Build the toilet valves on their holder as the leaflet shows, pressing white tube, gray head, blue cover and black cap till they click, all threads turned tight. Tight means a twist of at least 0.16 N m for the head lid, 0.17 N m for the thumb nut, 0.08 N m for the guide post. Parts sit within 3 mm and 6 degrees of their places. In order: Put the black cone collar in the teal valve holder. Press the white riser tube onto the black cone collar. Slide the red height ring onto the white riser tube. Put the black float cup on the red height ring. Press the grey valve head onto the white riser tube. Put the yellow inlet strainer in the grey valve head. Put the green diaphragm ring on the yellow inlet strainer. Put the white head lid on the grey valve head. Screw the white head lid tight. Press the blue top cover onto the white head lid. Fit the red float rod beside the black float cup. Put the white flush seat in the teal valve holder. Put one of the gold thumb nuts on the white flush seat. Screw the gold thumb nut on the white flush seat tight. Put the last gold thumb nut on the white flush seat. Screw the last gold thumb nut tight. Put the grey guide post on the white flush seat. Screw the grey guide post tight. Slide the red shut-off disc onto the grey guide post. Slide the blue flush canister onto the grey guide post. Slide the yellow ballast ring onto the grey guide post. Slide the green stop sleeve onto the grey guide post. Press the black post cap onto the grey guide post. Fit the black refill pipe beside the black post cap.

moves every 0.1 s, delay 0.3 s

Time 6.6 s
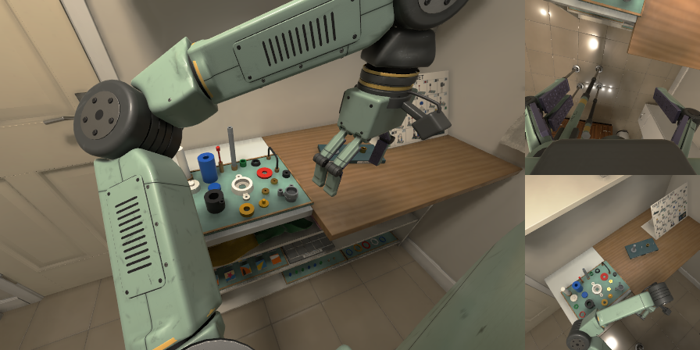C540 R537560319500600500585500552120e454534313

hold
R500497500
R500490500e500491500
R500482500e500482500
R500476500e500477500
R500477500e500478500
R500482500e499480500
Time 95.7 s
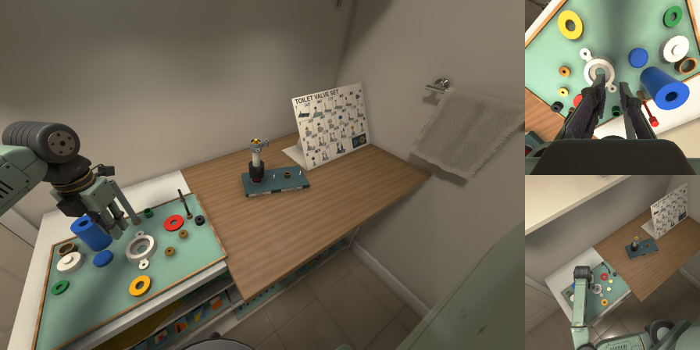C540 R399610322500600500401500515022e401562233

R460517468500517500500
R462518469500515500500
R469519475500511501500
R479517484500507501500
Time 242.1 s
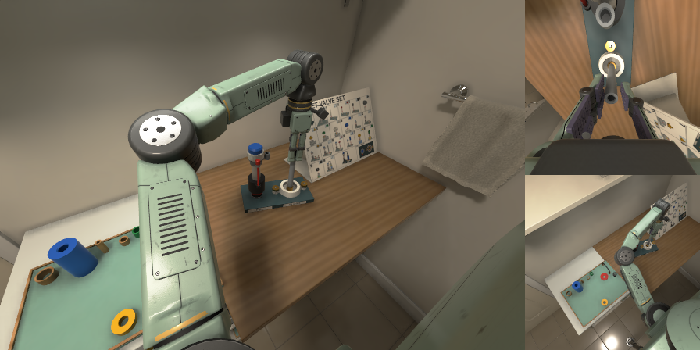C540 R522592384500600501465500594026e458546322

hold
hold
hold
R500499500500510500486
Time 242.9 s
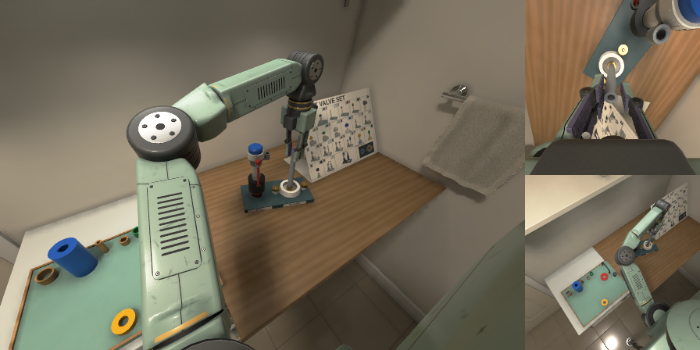C540 R522592385500600501435499576021e458546322

R500500501500552500500
R500500501500552500500
R500500501500552500500
R500500501501551500500
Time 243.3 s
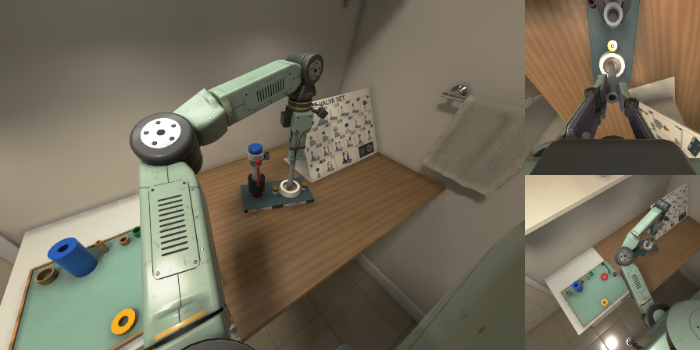C540 R522592384500600500497500600016e458550323

R500500501501551500500
R500500501501552501500
R500500501500552501500
R500500501500551500500
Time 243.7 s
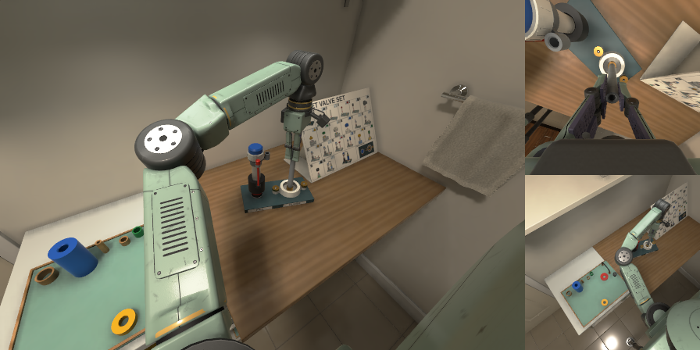C540 R522592384501600500565499576016e458553325

R500500501500548500500
R500500501501531500500
R500500501
R500500501500503500500
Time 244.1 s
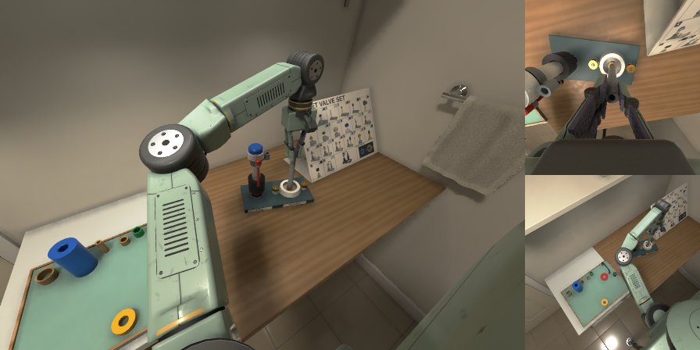C540 R522592384500600500599500514016e458556326

hold
hold
R499500501501505500500
R499500501501510500500
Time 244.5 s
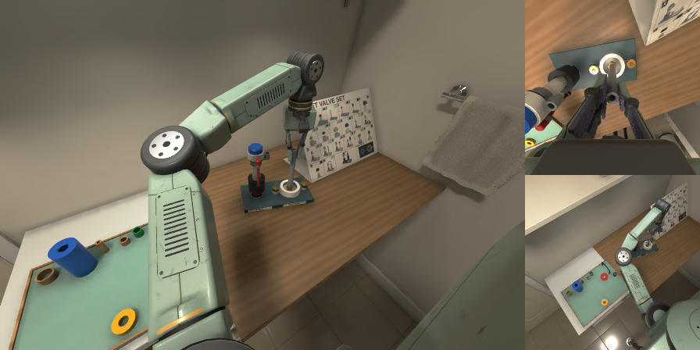C540 R523592384500600500600500503016e459556326

R500500501501516500500
R500500501500520500500
R500500502500515500500e501496499
R500500501
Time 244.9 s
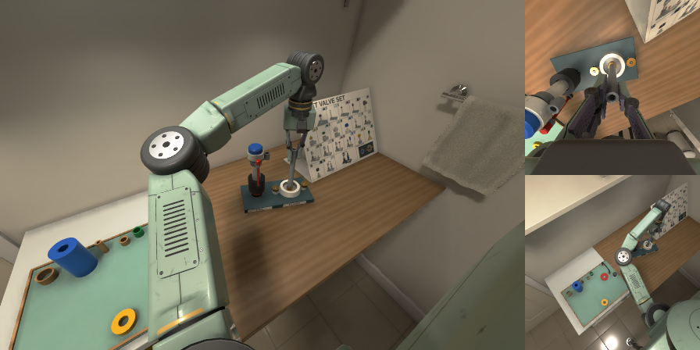C540 R522592384500600500599500490016e458557326

hold
hold
R500500501501506500492
R500500501501513500500
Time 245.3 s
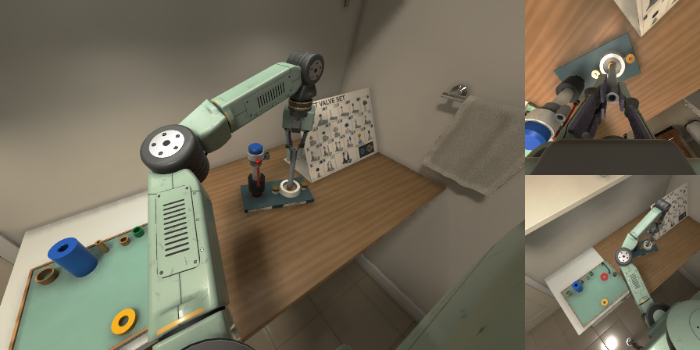C540 R522592384500600500597500477016e458556326

R499500501500522500500
R500500501500526500500
R500500501500519500500
hold
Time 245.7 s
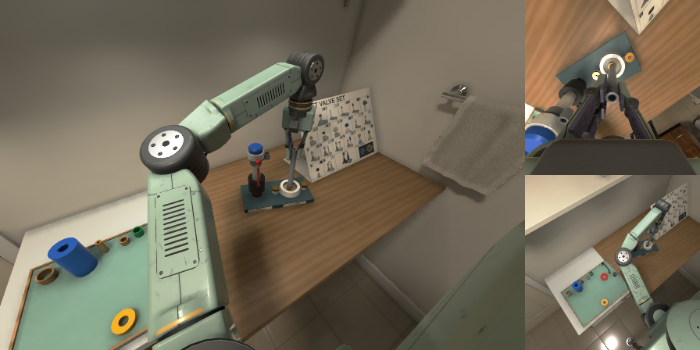C540 R522592384500600500592500461016e458556326

hold
hold
R500500502501500500540
R500499502501500500540
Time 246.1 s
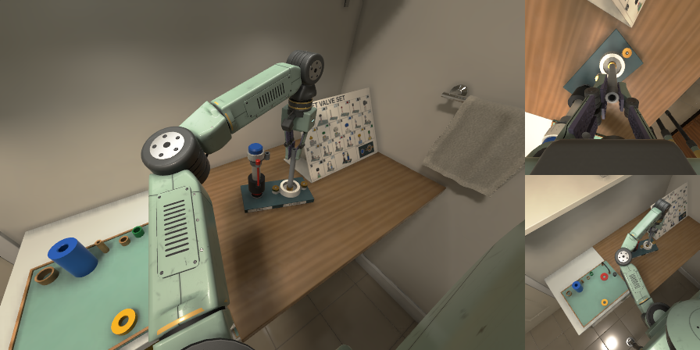C540 R522592384500600500585500447015e458557326

R499499501500500500540
R500500499500500500540
R500500499500500500540
R500500500500500500538
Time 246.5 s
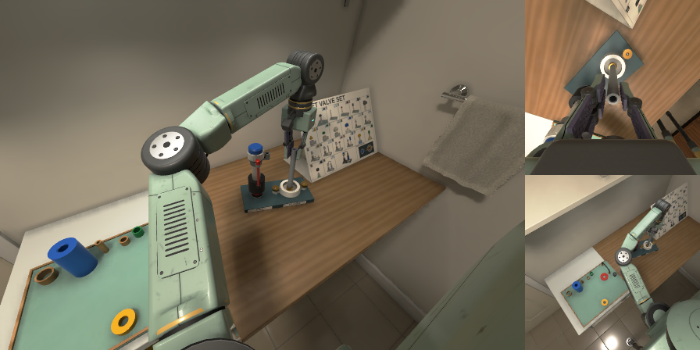C540 R522592385500600500585500447031e458557326

hold
hold
hold
hold
